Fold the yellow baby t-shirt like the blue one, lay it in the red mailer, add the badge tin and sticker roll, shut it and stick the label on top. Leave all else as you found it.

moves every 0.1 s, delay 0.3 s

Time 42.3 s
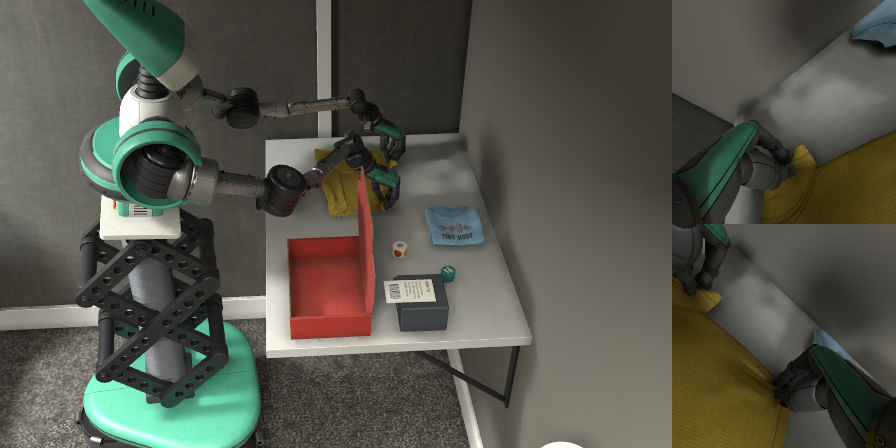C537 R532839720501600500599499515000t516540625i521553626m504548626r487547622l473549609e467777642 L539839774501600500401501486000t516462625i522448626m508449626r487453622l473451609e430792762

R497495500501500495500 L494487499501500496500
R497494500501500495500 L492486499501500495500
R497494499501500495500 L490485498500500495500
R496495499501500494500 L488486498500500494500
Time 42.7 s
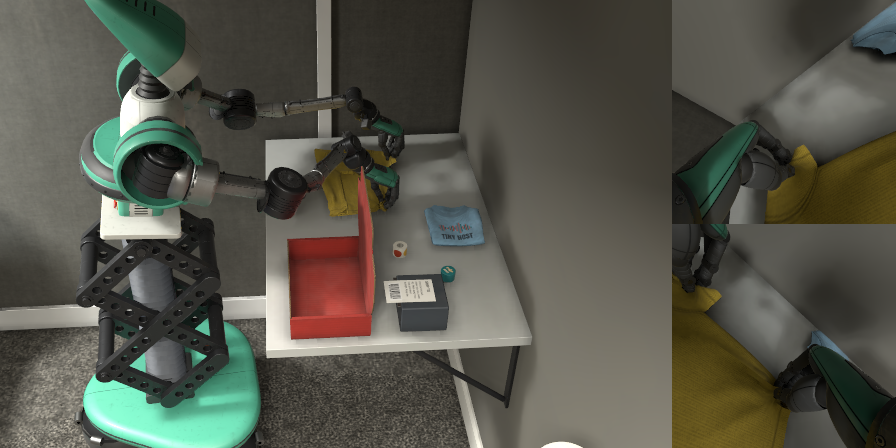C537 R532838720506600501599494515000t516540625i521553626m504548626r487547622l473549609e468778639 L538836774506600501401506486000t516462625i522448626m508448626r487453622l473451609e426794765

R495495499501500494500 L486487498500500494500
R495495500501500494500 L484488498501500495500
R495495500501500494500 L484488497501500495500
R495496499500501494500 L483490497500500495500
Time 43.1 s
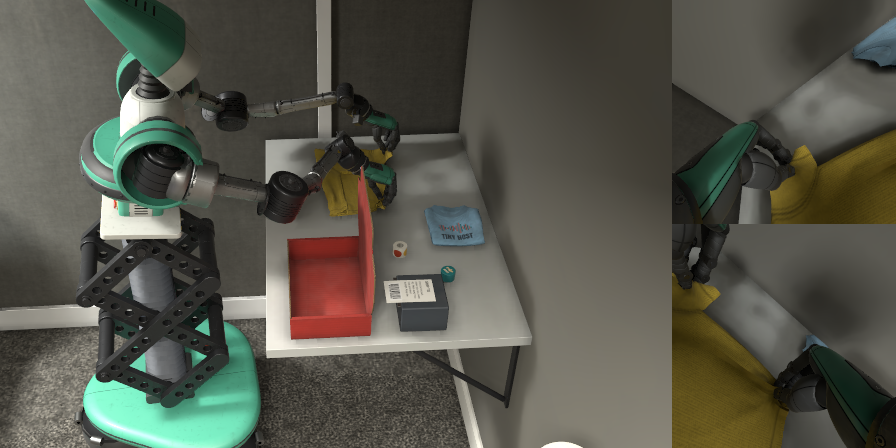C537 R531836720513599502598487515000t516540625i521553626m504548626r487547622l473549609e468778637 L535830774513599502402513486000t516461625i522448626m508448626r487453622l473451609e421797767

R494497498500501495500 L481492498500500494500
R493497499501500495500 L480493497500501494500
R493498499501500494500 L479495498501501494500
R494498499501500494500 L479497497501500495500
